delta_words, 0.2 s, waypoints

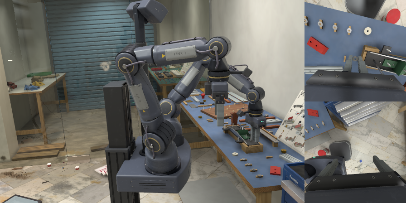R 201 286 905, 0 100 0, -15 0 -99, 110. L 476 548 1339, 2 100 0, -22 1 97, 17. Base. Camera 1499, -1 24 97, 100 6 0

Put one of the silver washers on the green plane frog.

R right 0 L left 38 up 26 away 34 ccw 7 tipleft 1 close 17 B500500500
